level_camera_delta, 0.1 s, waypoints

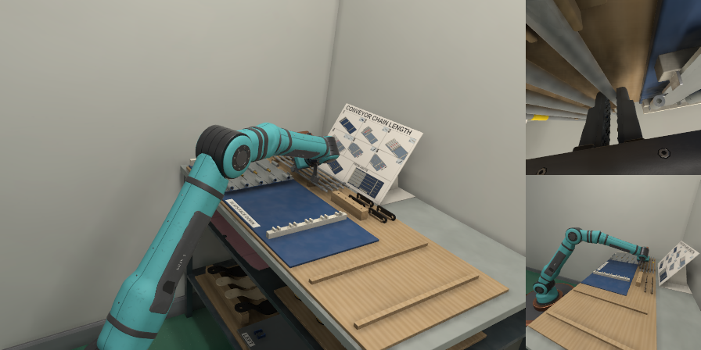R 178 667 1592, -39 64 66, -86 0 -50, 9. Camera 705, 3 40 91, 100 -7 0

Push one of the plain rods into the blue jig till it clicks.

R497464488500499499491
